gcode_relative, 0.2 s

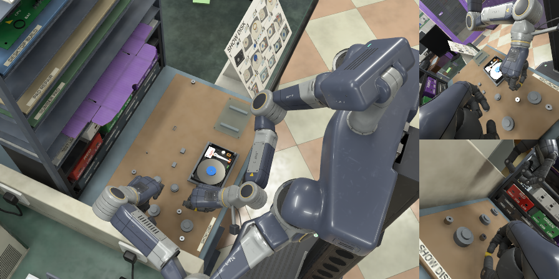R 370 163 906, 30 3 -95, 91 28 29, 0, tips 17 36 106, 19 55 108, 7 44 67, -10 42 60, -22 40 54. L 470 249 1041, 0 0 -100, 18 98 0, 10, tips 17 -29 106, 18 -65 107, 6 -43 74, -10 -40 66, -21 -39 60. Base. Camera 129 654 2359, 18 -45 -88, -91 -42 3

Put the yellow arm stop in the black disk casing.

T1 G91 G1 X2.6 Y-2.1 Z0.6 A-6.7 B-2.8 C6.0 S0.0
